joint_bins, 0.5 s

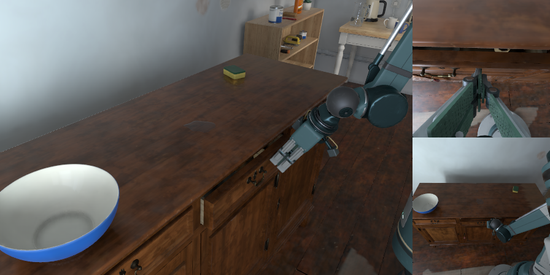R joints -32 15 161 -18 67 40, 536 216 863, 49 -3 -87, -7 -100 0, 0. Torso joints 124. Camera 227 1110 1503, 48 -71 -52, -82 -57 1

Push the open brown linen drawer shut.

136 133 124 131 126 120 0 128
